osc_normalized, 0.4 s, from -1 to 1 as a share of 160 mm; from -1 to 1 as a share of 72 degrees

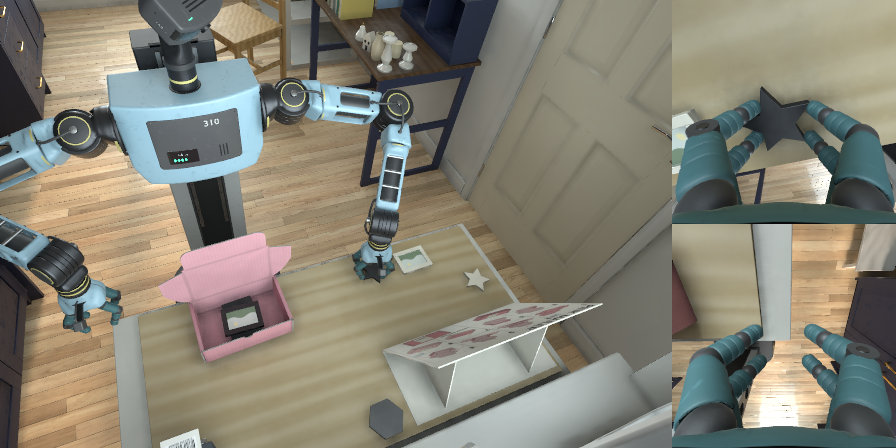R 361 -301 150, 0 0 -100, 0 -100 0, 40, tips 19 -28 131, 19 28 131, -19 28 131, -19 -28 131. L 372 389 27, 0 0 -100, -28 -96 0, 44, tips 19 29 131, 19 -31 131, -19 -30 131, -19 31 131. Base. Camera 934 -27 1051, -57 29 -77, 36 93 8

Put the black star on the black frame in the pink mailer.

[0.000, 0.000, 0.000, 0.000, 0.000, 0.000, 0.27, 0.000, 0.000, 0.000, 0.000, 0.000, 0.000, 0.000, 0.000, 0.000, 0.000, 0.000, 0.000, 0.001, 0.004, 0.054, 0.000, 0.000, 0.000, 0.53, 0.000, -0.053, -0.009, 0.000, 0.082, -0.020, 0.000, 0.083, -0.020, 0.000, -0.076, -0.021, 0.000, 0.000, 0.000]
